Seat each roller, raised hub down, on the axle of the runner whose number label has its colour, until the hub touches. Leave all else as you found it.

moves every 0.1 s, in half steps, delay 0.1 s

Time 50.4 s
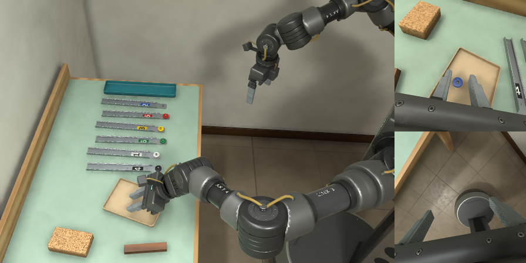C549 R562722492500600500559500581110e626635507 L462754399428569504506500600033e543682346

hold
L500512500
L500522500
L500526498
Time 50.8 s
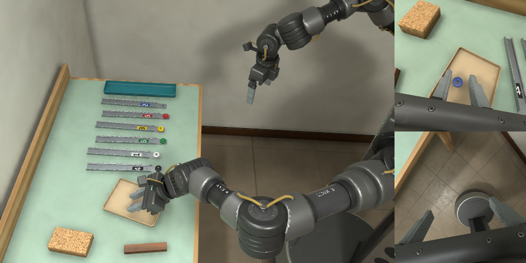C549 R562722492500600500559500581110e626635507 L462756399428569504506500600033e542682346

L500520500
L500512498
hold
hold
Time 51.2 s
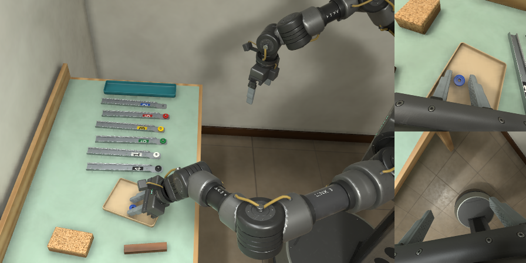C549 R562722492500600500559500581110e626635507 L462759399428569504506500600033e542684347

L502498500500500500480
hold
hold
hold
L500496502
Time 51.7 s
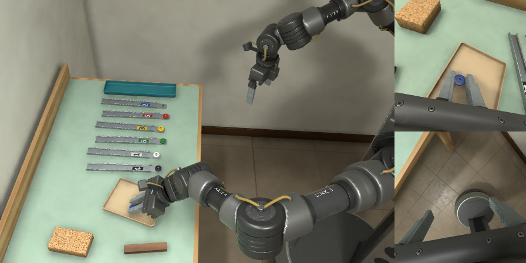C549 R562722492500600500559500581110e626635507 L462759399428569504506500600021e542684347

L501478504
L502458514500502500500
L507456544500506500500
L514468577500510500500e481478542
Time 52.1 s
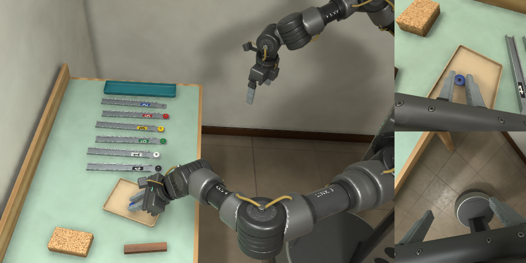C549 R562722492500600500559500581110e626635507 L462754400428569505507500600021e542681347

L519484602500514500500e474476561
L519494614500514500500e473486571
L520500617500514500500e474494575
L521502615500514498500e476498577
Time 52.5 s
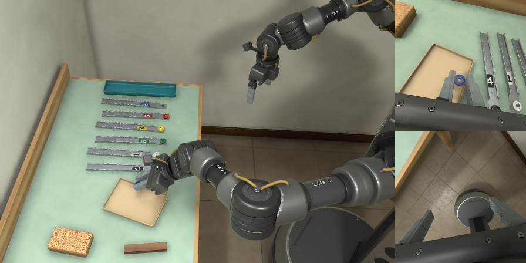C549 R562722492500600500559500581110e626635507 L466751421429569511516500599021e537678361

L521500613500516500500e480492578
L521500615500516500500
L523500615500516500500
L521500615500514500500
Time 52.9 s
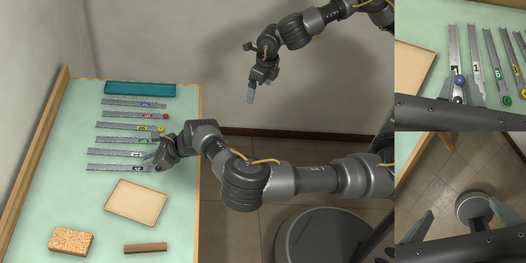C549 R562722492500600500559500581110e626635507 L470751446431570519527500596021e533677377

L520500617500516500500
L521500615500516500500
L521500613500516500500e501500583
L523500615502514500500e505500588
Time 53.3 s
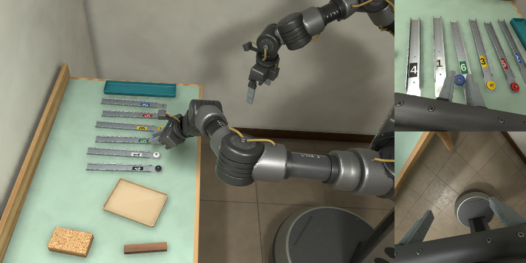C549 R562722492500600500559500581110e626635507 L474751466433570525536500593021e533678394

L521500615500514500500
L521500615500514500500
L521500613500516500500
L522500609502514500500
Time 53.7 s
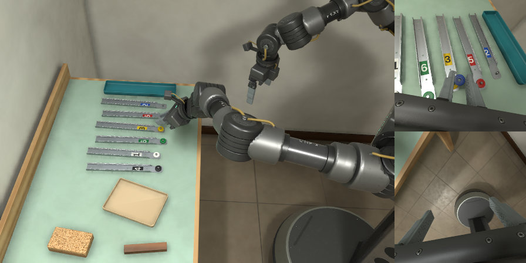C549 R562722492500600500559500581110e626635507 L478752489436570532545500589021e535680412

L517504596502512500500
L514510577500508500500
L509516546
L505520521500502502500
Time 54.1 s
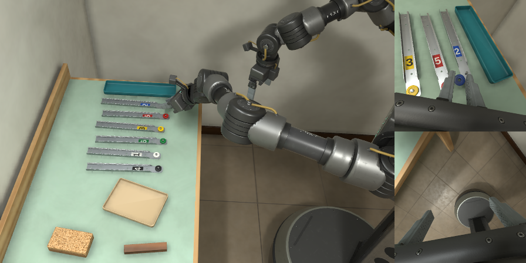C549 R562722492500600500559500581110e626635507 L482753506439570537551500586021e539683425

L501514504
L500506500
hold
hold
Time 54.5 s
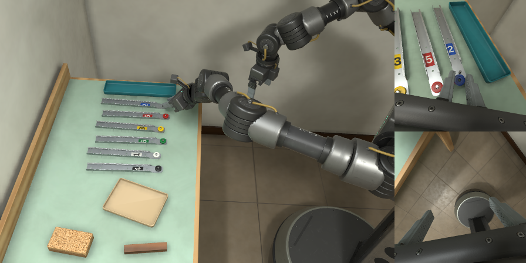C549 R562722492500600500559500581110e626635507 L482755508438570537552500586021e539684426

hold
L498500502498500498500
L493500503499500496500
L491500505497500493500
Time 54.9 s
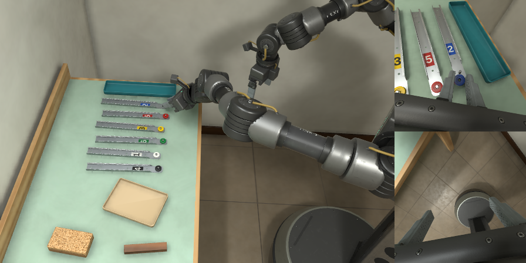C549 R562722492500600500559500581110e626635507 L481756508439571537552500586021e540684427

L493500505497500493500
L493500505497500493500
L493500505497500495500
L491500505497500495500
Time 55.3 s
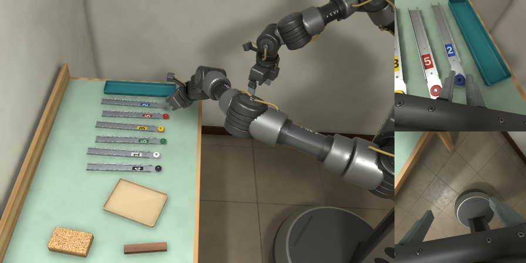C549 R562722492500600500559500581110e626635507 L480756509442574535552500586021e541685430

L491500505497500495500
L491500505497500495500
L491500505497500495500
L493502505
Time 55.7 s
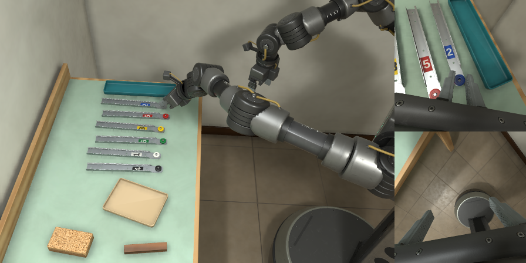C549 R562722492500600500559500581110e626635507 L478756510445576534552500585021e543686434

L495504503
L498508502
L500510502
L500512500
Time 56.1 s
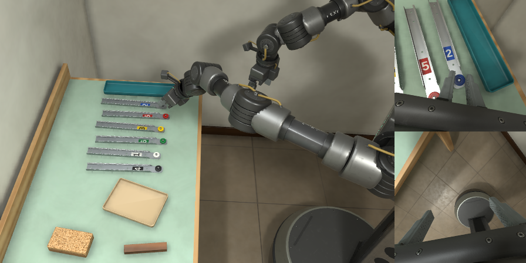C549 R562722492500600500559500581110e626635507 L477757511445577533552500585021e544687436

L500512500
L500512500
L500510500
hold
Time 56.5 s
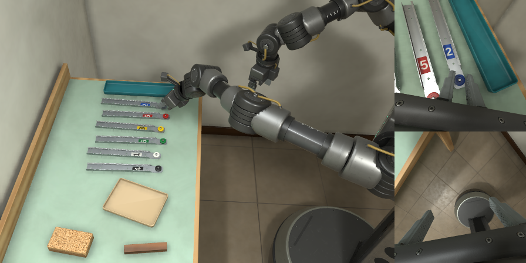C549 R562722492500600500559500581110e626635507 L477760511445577533552500585021e544689436

hold
L500502500500500500512
hold
hold
hold
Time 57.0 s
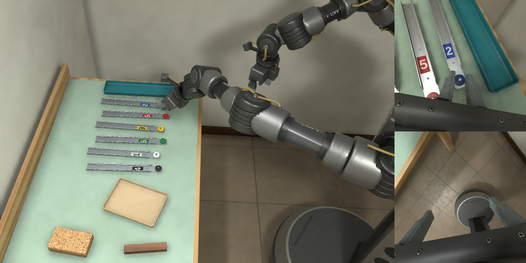C549 R562722492500600500559500581110e626635507 L477760511445577533552500585032e544689436

L502492500
L504466499
L507436497500500500540
L520412489500500500540
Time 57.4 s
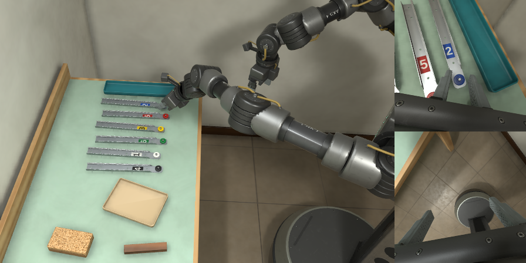C549 R562722492500600500559500581110e626635507 L477756511445577533552500585039e544685435

L533404481500500500533e487424455
L538410476e488426458
L536426475
L525456484
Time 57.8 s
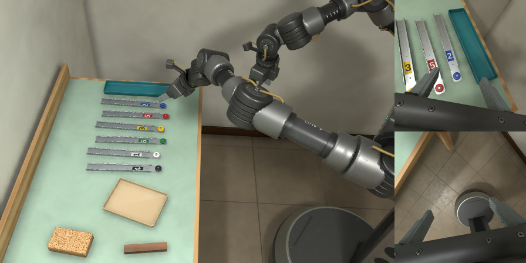C549 R562722492500600500559500581110e626635507 L484739507445577533552500585079e541671426

hold
hold
hold
hold
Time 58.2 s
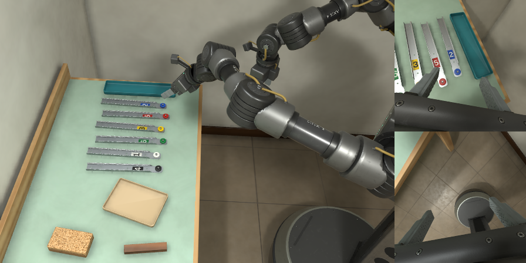C549 R562722492500600500559500581110e626635507 L486735506445577533552500585079e541669425

hold
hold
hold
hold
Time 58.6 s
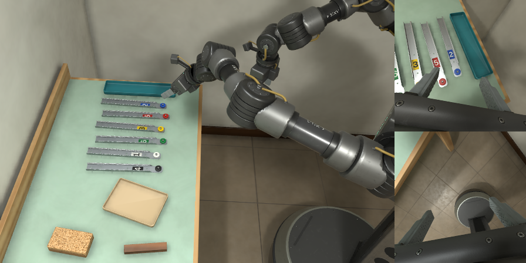C549 R562722492500600500559500581110e626635507 L486735505445577533552500585079e541669425

hold
hold
hold
hold
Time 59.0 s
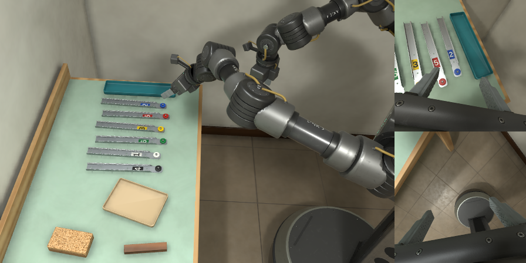C549 R562722492500600500559500581110e626635507 L486735506445577533552500585079e541669425

hold
hold
hold
hold
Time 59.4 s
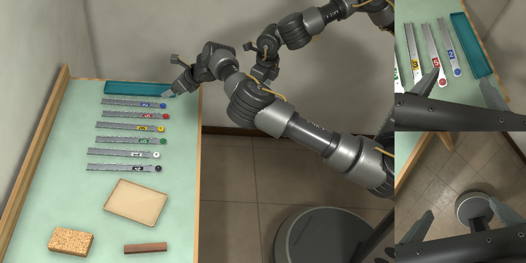C549 R562722492500600500559500581110e626635507 L486735506445577533552500585079e541669425

done
